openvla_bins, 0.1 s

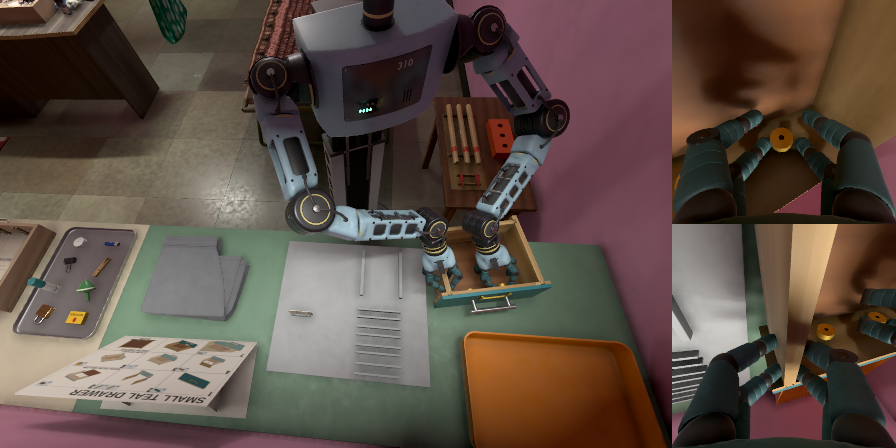R 308 166 860, 35 76 55, 93 -26 -25, 8, tips 19 -12 130, 19 12 131, -19 16 131, -19 -8 130. L 487 163 889, 50 73 47, 86 -33 -40, 40, tips 19 26 131, 19 -30 130, -19 -22 134, -19 21 135. Base. Camera 947, -6 -47 -88

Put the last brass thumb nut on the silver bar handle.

128 128 128 128 128 128 0 128 128 128 128 128 128 128 128 128 128 128 128 128 125 124 128 128 128 83 128 128 128 128 131 128 128 128 128 128 128 128 128 128 128
